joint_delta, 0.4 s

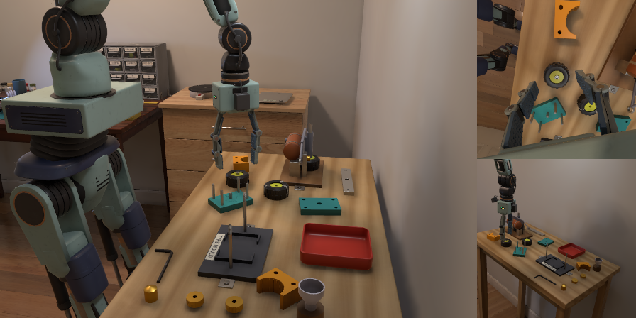R joints 8 31 16 128 -21 23 -100, 398 42 70, 0 0 -100, 82 57 0, 76. Torso joints 442. Base. Camera 664 -919 430, -25 91 -34, 97 26 -1

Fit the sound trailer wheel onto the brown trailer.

R473545469495476458523500 B500500500
